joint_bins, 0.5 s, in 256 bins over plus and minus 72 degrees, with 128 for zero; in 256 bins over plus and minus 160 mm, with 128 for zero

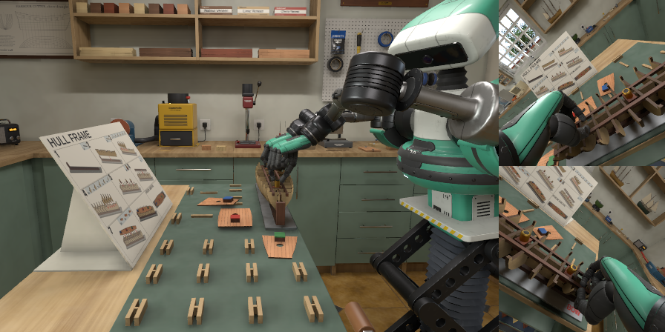R joints 103 113 -98 133 64 -49 32, 409 -406 90, 15 -1 -99, 99 -4 15, 0, tips 18 37 106, 19 54 108, 7 46 63, -10 43 56, -22 42 51. L joints 113 -1 -101 104 56 -87 106, 430 -151 115, 20 -1 -98, -98 5 -20, 2, tips 15 -35 124, 16 -60 125, 7 -44 73, -10 -41 66, -21 -39 59. Torso joints 246. Base. Camera 597 786 335, -9 -98 -19, -100 9 1

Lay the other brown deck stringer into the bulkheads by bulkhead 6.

131 125 133 126 136 119 126 10 128 123 129 127 136 130 128 128 130 128 127 129 128 128 128 130 128 127 128 130 129 129 14 128 128 128 128 128 128 128 128 128 128 128 128 128 128 128 126 128 128 128
